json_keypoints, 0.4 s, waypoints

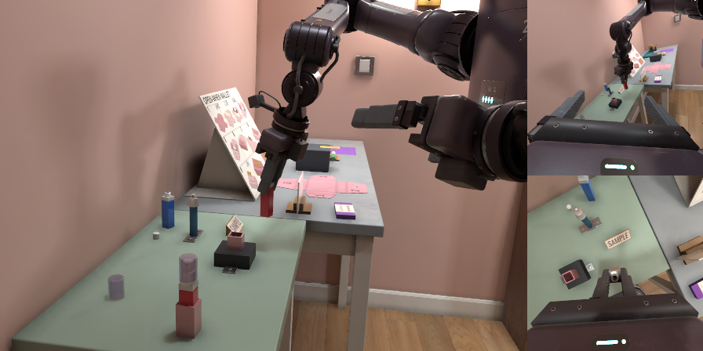R 431 -276 116, 25 -20 -95, -63 -78 0, 19. L 343 119 278, 29 -95 -13, -90 -22 -37, 110. Base. Camera 579 622 359, -15 -96 -24, -99 15 3
{"right": {"points": [401.8, -251.5, 229.5, 443.6, -260.2, 115.6, 419.0, -290.9, 115.7]}, "left": {"points": [308.0, 232.6, 293.7, 284.1, 104.3, 253.7, 401.2, 133.2, 302.2]}, "base": [0.0, 0.0, 0.000]}

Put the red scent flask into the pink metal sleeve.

{"right": {"points": [461.9, -169.9, 254.8, 500.4, -173.2, 140.8, 493.9, -192.1, 140.9]}, "left": {"points": [307.7, 233.5, 293.7, 283.7, 105.2, 253.8, 400.8, 134.1, 302.3]}, "base": [-0.2, 0.0, 0.000]}
